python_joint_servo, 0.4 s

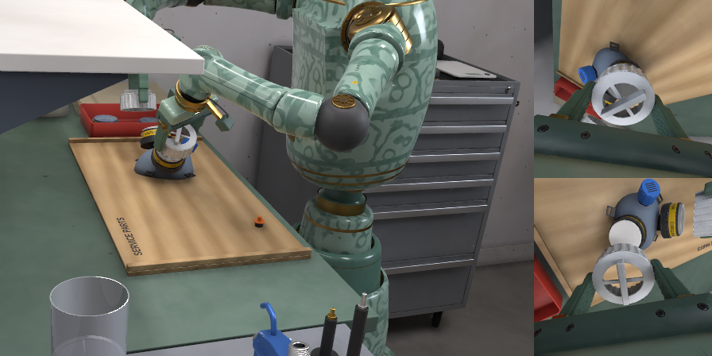R joints 98 23 -95 86 -98 79 -152, 516 -13 144, -5 38 -92, -16 91 38, 78. L joints 59 59 -56 117 -113 79 151, 450 173 120, 10 -57 -82, 83 50 -24, 78. Torso joints 305. Base. Camera 631 1540 570, -25 -90 -35, -97 23 11
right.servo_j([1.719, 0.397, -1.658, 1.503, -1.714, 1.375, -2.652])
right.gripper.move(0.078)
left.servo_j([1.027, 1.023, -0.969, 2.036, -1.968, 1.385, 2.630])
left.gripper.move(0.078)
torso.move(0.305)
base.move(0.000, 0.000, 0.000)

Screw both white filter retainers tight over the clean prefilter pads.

right.servo_j([1.556, 0.519, -1.571, 1.647, -1.652, 1.194, -2.718])
right.gripper.move(0.065)
left.servo_j([1.029, 1.022, -0.969, 2.035, -1.969, 1.387, 2.630])
left.gripper.move(0.065)
